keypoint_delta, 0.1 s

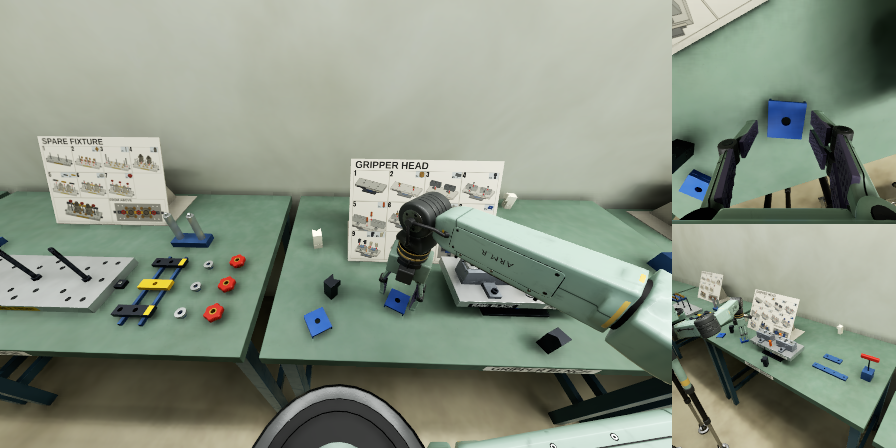R 156 495 308, -1 100 -3, 90 0 -44, 66. Base. Head 1 41. Camera 537, 0 65 76, 100 0 0

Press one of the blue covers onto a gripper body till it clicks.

R500501496507500511501500501
